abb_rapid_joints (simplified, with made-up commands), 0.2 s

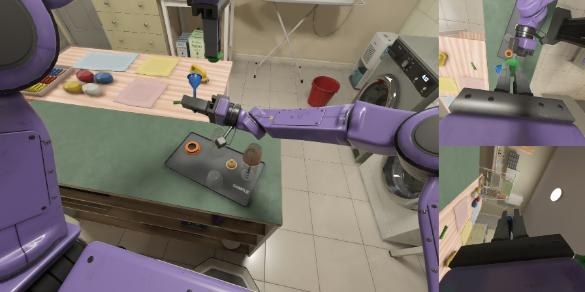R joints 114 2 49 84 103 -54 -73, 509 217 280, 4 99 12, -46 -9 88, 11. L joints 155 -1 18 60 32 -117 146, 537 143 427, 0 0 -100, -100 0 0, 13. Torso joints 711. Base. Camera 124 19 619, 59 16 -79, 25 -97 0
T_ROB_R: MoveAbsJ [113.7,2.0,48.7,83.7,102.5,-54.4,-73.3], v10, fine, tool0;
T_ROB_R: g_MoveTo 11.3;
T_ROB_L: MoveAbsJ [154.9,-1.0,18.3,60.3,32.3,-117.3,145.8], v10, fine, tool0;
T_ROB_L: g_MoveTo 13.0;
Set_torso [710.5];
Set_base [0.0,0.0,0.0];

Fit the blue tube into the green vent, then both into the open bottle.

T_ROB_R: MoveAbsJ [108.1,0.9,47.3,73.5,100.1,-66.9,-93.2], v300, fine, tool0;
T_ROB_R: g_MoveTo 9.8;
T_ROB_L: MoveAbsJ [152.7,-1.6,18.2,58.2,32.2,-116.6,145.4], v60, fine, tool0;
T_ROB_L: g_MoveTo 10.4;
